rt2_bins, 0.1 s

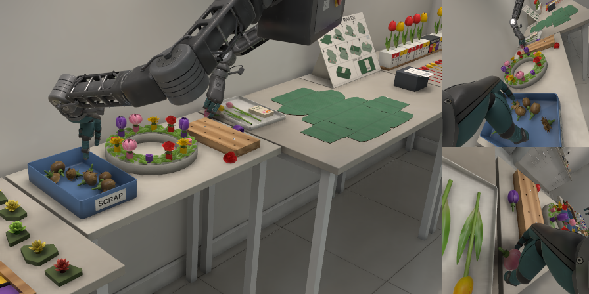R 418 -316 28, 41 -4 -91, -44 86 -24, 34, tips 15 13 124, 15 80 125, 6 44 72, -10 40 65. L 418 398 166, 0 -1 -100, -32 95 -1, 48, tips 15 -4 124, 15 -89 125, 6 -44 74, -10 -41 66. Base. Camera -508 1560 866, 38 -82 -43, -90 -44 4

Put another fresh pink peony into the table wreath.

0 128 128 128 128 128 128 156 128 128 128 128 128 128 128 128 128 128 128 128 128 128 128 128 128 128 129 128 128 128 128 128 128 128 128 128 128 128 128 128 128 128
